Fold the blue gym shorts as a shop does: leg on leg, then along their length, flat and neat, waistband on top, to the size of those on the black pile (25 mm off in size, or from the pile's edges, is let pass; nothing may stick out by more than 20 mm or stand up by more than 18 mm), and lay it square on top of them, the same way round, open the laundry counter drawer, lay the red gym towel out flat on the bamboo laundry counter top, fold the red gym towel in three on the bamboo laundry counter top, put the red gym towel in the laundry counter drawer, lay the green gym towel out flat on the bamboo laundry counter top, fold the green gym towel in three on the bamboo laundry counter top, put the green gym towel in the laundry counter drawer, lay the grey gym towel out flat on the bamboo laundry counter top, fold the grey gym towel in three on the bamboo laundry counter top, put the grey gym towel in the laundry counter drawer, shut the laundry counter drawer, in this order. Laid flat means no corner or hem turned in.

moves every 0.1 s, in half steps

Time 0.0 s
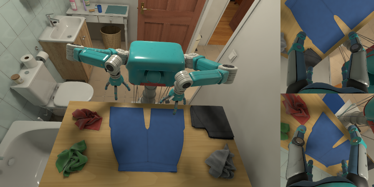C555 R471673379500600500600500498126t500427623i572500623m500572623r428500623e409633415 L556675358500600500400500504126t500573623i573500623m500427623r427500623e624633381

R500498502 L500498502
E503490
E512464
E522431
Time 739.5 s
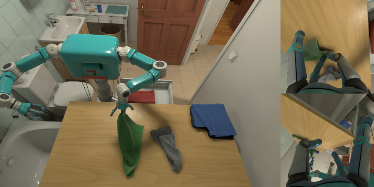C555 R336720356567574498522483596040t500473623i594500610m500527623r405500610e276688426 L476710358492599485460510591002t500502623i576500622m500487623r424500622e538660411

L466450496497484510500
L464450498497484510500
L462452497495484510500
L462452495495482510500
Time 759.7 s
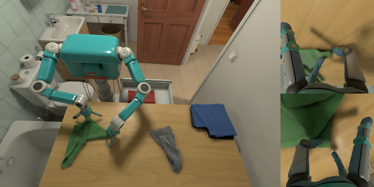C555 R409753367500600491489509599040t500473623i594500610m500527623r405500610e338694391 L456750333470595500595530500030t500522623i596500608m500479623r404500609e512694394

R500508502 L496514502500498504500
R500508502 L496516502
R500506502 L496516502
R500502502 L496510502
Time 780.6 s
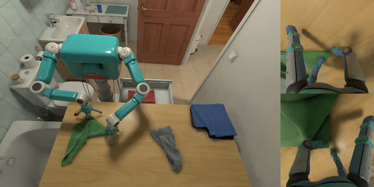C555 R408755373502599488485512598030t500478623i596500608m500522623r404500609e335696392 L455754337483599499598517508030t500522623i590500614m500478623r404500609e511695394

R500502500 L500500502
R500504500 L500502502
R500504502 L498502502
R500504502 L498504502
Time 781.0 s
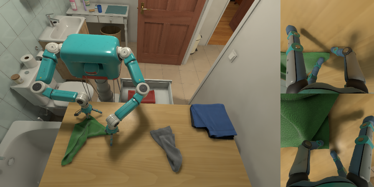C555 R408756374502599488485512598029t500478623i596500608m500521622r404500609e335697392 L455755338483599499598517507030t500522623i590500614m500478623r404500609e511695394

L500504502
L500506502
Rm500502501
R500504500 L498504502
Rm500502502
Rm500503502
L500502502500500502500t500502501
hold
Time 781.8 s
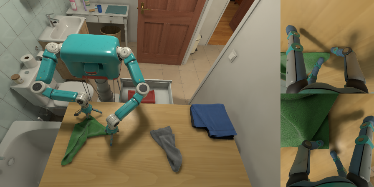C555 R408756374502599488485512598029t500478623i596500608m500520622r404500609e335697392 L455755338483599498598517507029t500521623i590500614m500478623r404500609e511695394

hold
Rt500505500m500498501 Lt500496500i506500495m500505500
R500502500m500497501
Rt500505500 Lt500495500m500505500
Rt500505500m500497501 L498502500t500496501m500505500
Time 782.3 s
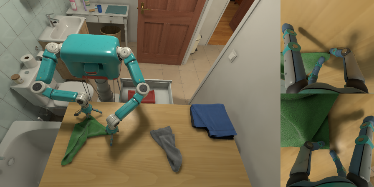C555 R408756374502599488485512598023t500482623i596500608m500518622r404500609e335697392 L455756338483599498598517508021t500517623i595500610m500482623r404500609e511695394

Rt500505500m500496501 Lt500496501m500505500
Rt500506500 Lt500496501i501500499m500506500
Rt500506499m500496500 Lt500495500m500506500
R498504500t500506499m500496500 L500502502t500495500m500506500
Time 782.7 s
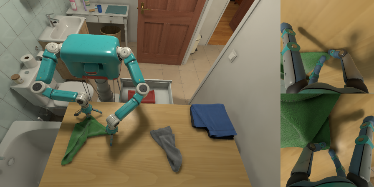C555 R408756373502599488485512598014t500487624i596500608m500514623r404500609e335697392 L455756337483598498598517507011t500511623i596500609m500487624r404500609e511696394

Rt500506499m500496500 L500502502t500495500m500507499
Rt500506500m500496501 Lt500495500m500507499
Rt500500499m500496501 L502504502t500495500m500507499
Rt500499499m500495500 Lt500495500m500507500
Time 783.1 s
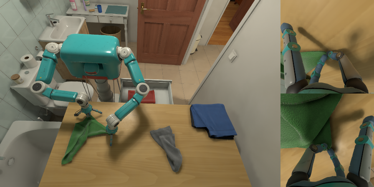C555 R408756373502599488486513598005t500491624i596500608m500509624r404500609e335697392 L454756337482598498598518507001t500505623i595500610m500491624r404500609e511696394

Rm500494499 Lt500495500m500502499
Rm500494501 Lt500494499
R500504500m500494502 Lt500490494i500500499m500517490r501500501
Rm500494501 Lt500483488i498500502m500528481r505500504
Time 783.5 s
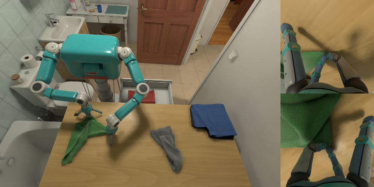C555 R408756374502599488485512598003t500487624i596500608m500503624r404500609e335697392 L454756338482598498598518507000t500501623i595500610m500492624r404500609e511696394

Rt500506497m500491496 Lt500480482i495500504m500535472
R500506498t500515492i497500502m500482485r502500502 Lt500480483i494500504r505500504
R498504500t500523485i495500504m500472473r504500503 Lt500481484i494500504r505500504
Rt500524484i495500504m500470471r505500504 Li494500504r505500504
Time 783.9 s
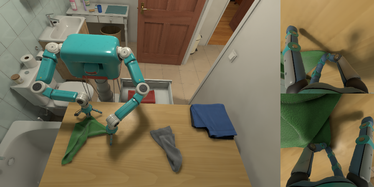C555 R408756373502599488485512598000t500489623i594500611m500502624r406500610e335697392 L454756338482598498598518507000t500499621i588500615m500493624r410500613e511696394

Rt500522485i495500504r505500504 Lt500482486i494500504r506500504
R500504500i495500504r505500504 Li494500503r506500504
Ri495500504r505500504 Li494500503r506500504
Ri494500504r506500504 Li495500503r506500503
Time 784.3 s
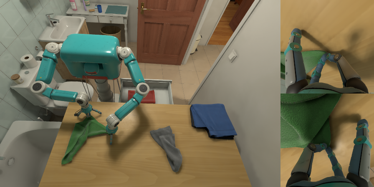C555 R408756373502599488486512598000t500489622i588500615m500502624r411500614e335697392 L454756338482598498598518507000t500499621i581500619m500493624r416500618e511696394

Ri494500504r506500504 Li494500503r505500503
Ri495500503r506500503 Lr504500502
Ri495500503r506500503 Li497500501r504500502
Rr506500503 Lr503500501
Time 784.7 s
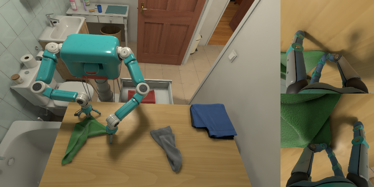C555 R408756373502599488485512598000t500489622i582500619m500502624r418500618e335697392 L454756338482598498598518507000t500499621i576500622m500493624r421500621e511696394

Ri497500502
Rr504500502 Lr502500501
Rr504500502
Ri500500499
Ri501500499
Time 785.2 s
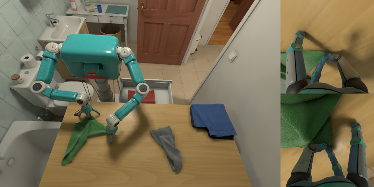C555 R408756373502599488485512598000t500489622i579500621m500502624r424500621e335697392 L454756338482598498598518507000t500499621i576500622m500493624r424500622e511696394

Ri500500499
Ri497500501
hold
Ri496500502
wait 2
R500498500 L502498500
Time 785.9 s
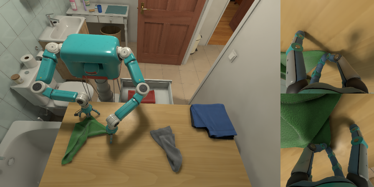C555 R408756373502599488485512598000t500489622i575500622m500502624r425500622e335697392 L454756338482598498598518507000t500499621i576500622m500493624r425500622e511696394

R500492500 L502492500
R500486500 L502486500
R498482502 L502482502
R500480502 L500478502
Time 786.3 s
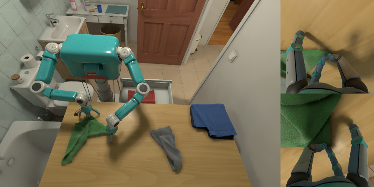C555 R407754373502599488486512598000t500489622i575500622m500502624r425500622e335696392 L455754337483598498598517507000t500499621i576500622m500493624r425500622e511695394

R500480502 L500478502
R500482502 L500482502
R500486502 L500486502
R500490502 L500490502
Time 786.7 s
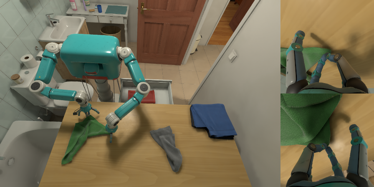C555 R407750373502599488486512598000t500490622i575500622m500502624r425500622e334694392 L455750338483598498598517508000t500499621i576500622m500493624r425500622e512693393

Lt500483487m500533473
hold
Lt500489491i495500502m500526481r504500501
Lt500495496i494500502m500517490r506500502
Lt500502499i494500502m500507496r504500502
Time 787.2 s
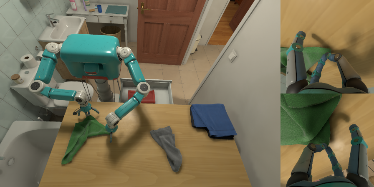C555 R407750373502599488486512598000t500490622i575500622m500502624r425500622e334694391 L455750338483598498598517508000t500501622i572500623m500493624r428500623e512693393

R500496502 L500496502i502500500r498500499
R498486502498498500500 L504490502498506500500t500505500i508500497m500500498r492500497
R496476502 L508484502496514500500t500516501i513500494m500487500r485500492
R494468502498498500500 L512480504496518500500t500524501i521500487m500478501r483500491
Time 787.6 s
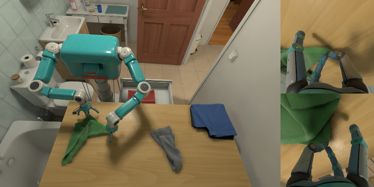C555 R407748373502599487485513598000t500490622i575500622m500502624r425500622e334692391 L455748338483598498598517502002t500508622i577500621m500493623r422500621e513692394

R494464502498498500500 L512478504496520498500i518500488m500478501r482500488
R492462500496498500500 L512478506496522498500m500486500r489500492
R492460500 L514478506496524500500t500504500i506500495r494500495
R494458502498498500500 L516476506496526500500r497500497
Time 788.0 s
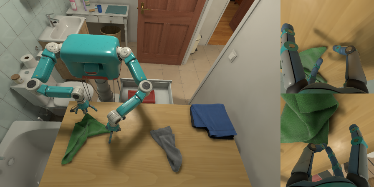C555 R405740373502599485483515597000t500490622i575500622m500502624r425500622e332688390 L458744338483599498598517486042t500528623i594500610m500473623r406500611e516690394

R494456500496498500500 L514476508494526500500t500499500
R494454500496498500500 L514476508494526500500i501500499
R496452500496498500500 L514478510494528500500m500501500r499500499
R498452498494498500500 L516478510492528502500t500499500
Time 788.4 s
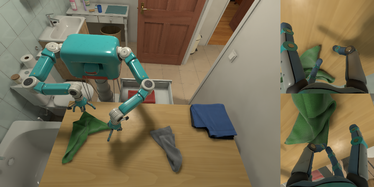C555 R404730372503598483482518597000t500490622i575500622m500502624r425500622e330683390 L462740340483598497592515465042t500527623i596500609m500472623r404500609e519687396

R500450496494496498500 L516478512490526504500
R500448494494494496500 L518478514488526506500
R500446492492494498500 L518478516488528506500
R500446490490496498500 L516478518488528506500
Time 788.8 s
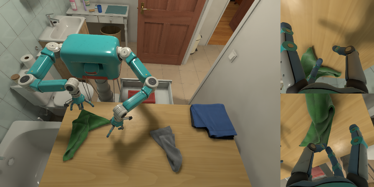C555 R404720371505597478479523595000t500490622i575500622m500502624r425500622e329677389 L465736342478597493582515445040t500527623i596500608m500473623r404500609e526686400

R500446488492496498500 L516480520488528508500
R498446488492494498500 L516482520488528508500
R498446486492494496500 L514482520488528506500
R498448486492494496500 L512482520488528506500
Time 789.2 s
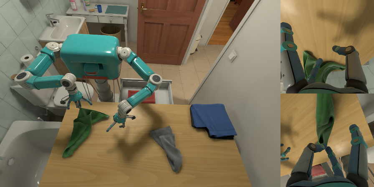C555 R404708367508596472476529592000t500490622i575500622m500502624r425500622e328670390 L468732346471595489568513428040t500527623i596500608m500473623r404500609e533685406

R500448486492496498500 L510482520488528506500
R500450488492496498500 L506486522488528506500
R500450488492496496500 L504488522486526506500
R498454488492496496500 L502488520482522506500
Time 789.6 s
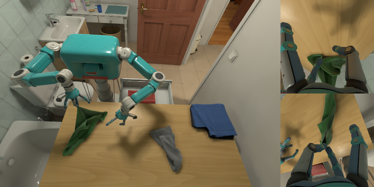C555 R404698364512594467473535590000t500490622i575500622m500502624r425500622e327665390 L470729350464592486551507414040t500527623i596500608m500473623r404500609e538684411

R502454488492496498500 L502488520480520506500
R504456490492496498500 L502490522482520506500
R504458490492496498500 L502490520482520504500
R502460488492496496500m500470473 L500490520482518504500
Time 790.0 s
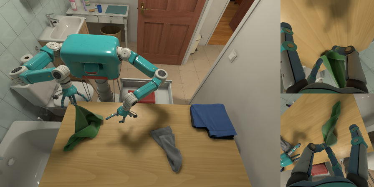C555 R405689361514591462471541587000t500490622i575500622m500502624r425500622e328660391 L470727354458588479537496407040t500527623i596500608m500473623r404500609e543684417

R504462490494496496500 L502492520484516504500
R504464492494496498500 L502492518484516504500
R504466490494498498500t500521486 L500494518486516504500
R504470490494498498500 L500494516486514504500
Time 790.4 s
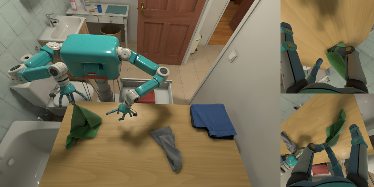C555 R406681358518589458470545584000t500490622i575500622m500502624r425500622e328657391 L470726358453584474526485404040t500527623i596500608m500473623r404500609e547683422

R504474492496498498500 L500494514488512504500
R502482498 L502496510494508502500
R500492502498500500500
hold
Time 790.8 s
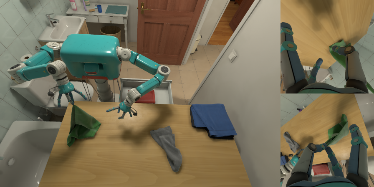C555 R406678357519588457470547583000t500490622i575500622m500502624r425500622e328655391 L470725360450582473520480404040t500527623i596500608m500473623r404500609e549683425

hold
hold
hold
R500498502 E503492
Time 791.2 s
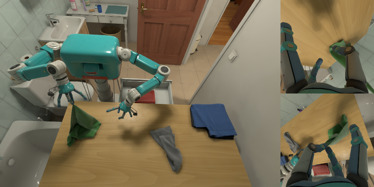C555 R406678357519588456470547583000t500490622i575500622m500502624r425500622e328655391 L470726360450582473520481404040t500527623i596500608m500473623r404500609e549683425

E508478
E512468
E511472
hold
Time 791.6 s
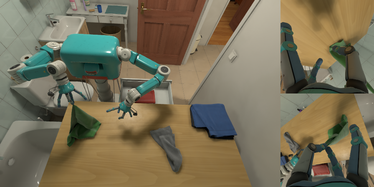C555 R406678357519588456470547583000t500490622i575500622m500502624r425500622e328656391 L470726360450582473520481404040t500527623i596500608m500473623r404500609e549683425

hold
hold
hold
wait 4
E494488
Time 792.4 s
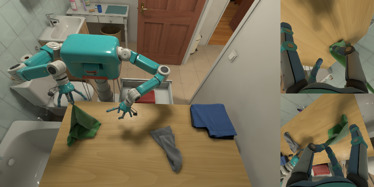C555 R406678357519588456470547583000t500490622i575500622m500502624r425500622e328656391 L470726360450582473520481404040t500527623i596500608m500473623r404500609e549683425

E485468
E477451
E478451
hold
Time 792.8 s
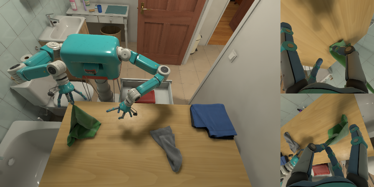C555 R406678357519588456470547583000t500490622i575500622m500502624r425500622e328656391 L470726360450582473520481404040t500527623i596500608m500473623r404500609e549683425

hold
hold
hold
hold
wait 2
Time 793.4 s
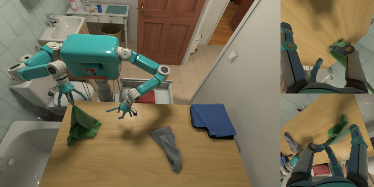C555 R406678357519588456470547583000t500490622i575500622m500502624r425500622e328656391 L470726360450582473520481404040t500527623i596500608m500473623r404500609e549683425

R496482498498498500500 L502496506498500500500
R494468496494496498500 L506496508
R492460496492496498500 L508496510
R490458496492494498500 L508496510498498500500
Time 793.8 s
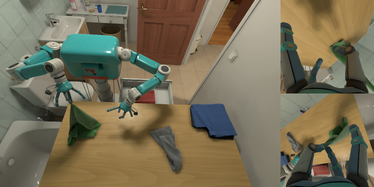C555 R405673356520586454468550580000t500490622i575500622m500502624r425500622e327653392 L471725361450582472520480404040t500527623i596500608m500473623r404500609e550682427

R488454496492494498500 L508494510
R486452498492494498500 L508494510
R484450498490494500500 L508494512498498500500
R484450498490494500500 L508494512
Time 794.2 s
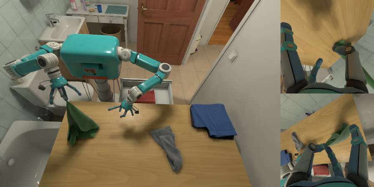C555 R402663355523583449465556575000t500490622i575500622m500502624r425500622e325649394 L473725363450581470522479405040t500527623i596500608m500473623r404500609e551681430

R482448501490494498500 L508494510498498500500
R480448503488494498500 L508494510
R480446503488494498500 L510494512498498500500
R480446503488494498500 L510492512
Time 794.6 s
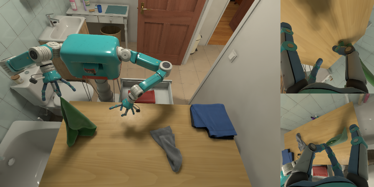C555 R398652354527578444462562569000t500490622i575500622m500502624r425500622e321645396 L475724365451581469523477405040t500527623i596500608m500473623r404500609e553679433

R478448503488492498500 L510492510498498500500
R476450503488492498500 L508492510498498500500
R476450507488492498500 L510492510498498500500
R478450511488492498500 L510492510498498500500
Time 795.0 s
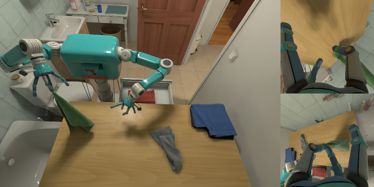C555 R393642355531573439459568560000t500490622i575500622m500502624r425500622e317642399 L477723366451581467525476406040t500527623i596500608m500473623r404500609e554676436

R476452515488492500500 L508492508498496502500
R475454519488492500500 L508492508
R473456523488492500500 L508492508498498500500
R475458525488492500500 L508492508498498500500
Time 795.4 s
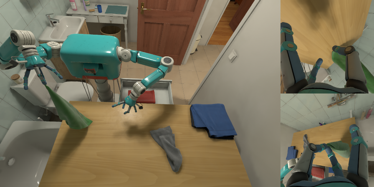C555 R388632358535567435456574551000t500490622i575500622m500502624r425500622e311640402 L479722368451580465527475407040t500527623i596500608m500473623r404500609e555673439

R475460527488492500500 L508492508498498500500
R475464527490492500500 L508490508498498500500
R477466527490494498500 L506492506498498502500
R479468525490494498500 L506492506498498502500
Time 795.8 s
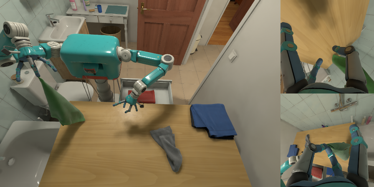C555 R383624363539561431454578542000t500491622i575500622m500502624r425500622e306638406 L481720369451579463528474408040t500527623i596500608m500473623r404500609e556671442

R479472523492494500500 L504492506498498500500
R481476521494496500500 L504494504
R488484514496498500500 L502496502500498500500
hold
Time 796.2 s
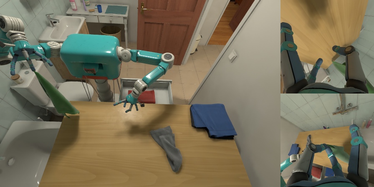C555 R379619367542557430452580537000t500491622i575500622m500502624r425500622e303637408 L481719370452579461530473408040t500527623i596500608m500473623r404500609e556669443

hold
hold
hold
hold
